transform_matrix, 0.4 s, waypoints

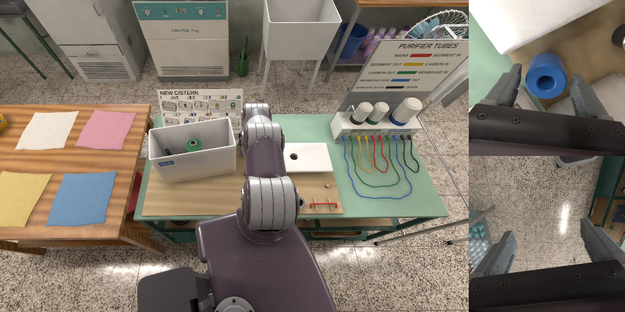R 294 -306 486, 0 0 -100, 0 100 0, 94. L 171 642 61, 0 0 -100, -76 -65 0, 72. Base. Head 76 60. Camera -43 68 1032, 12 49 -86, 97 -24 0
right matrix: -1.000 0.000 -0.001 0.294 0.000 1.000 -0.001 -0.306 0.001 -0.001 -1.000 0.486; gripper: 0.094
left matrix: 0.654 -0.757 0.005 0.171 -0.757 -0.654 -0.004 0.642 0.006 -0.001 -1.000 0.061; gripper: 0.072
base: 0.000 0.000 0.000
head: 1.324 1.042

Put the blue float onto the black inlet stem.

right matrix: -1.000 0.000 -0.001 0.294 0.000 1.000 0.000 -0.307 0.001 0.000 -1.000 0.486
left matrix: 0.654 -0.757 0.005 0.170 -0.757 -0.654 -0.001 0.641 0.004 -0.003 -1.000 0.060; gripper: 0.032
